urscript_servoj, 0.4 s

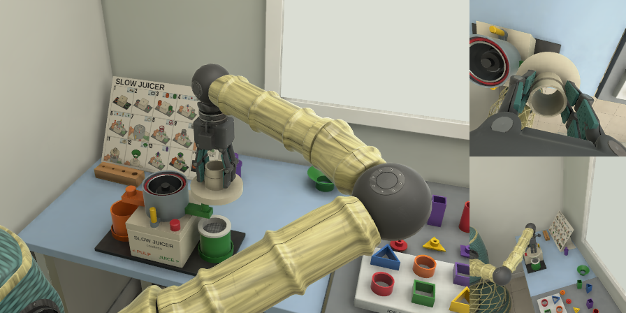R joints 128 53 70 115 -65 -92 -117, 621 -225 266, -1 -1 -100, -8 -100 1, 55. Torso joints 504. Base. Camera -293 -594 926, 80 28 -53, 32 -95 -1
servoj([2.2371, 0.9222, 1.2251, 2.0144, -1.1352, -1.6017, -2.0345])
rq_move(130)
set_torso([0.504])
set_base([0.000, 0.000, 0.0000])

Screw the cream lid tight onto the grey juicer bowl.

servoj([2.2036, 0.7416, 1.2743, 1.9737, -1.0896, -1.5448, -1.9648])
rq_move(152)
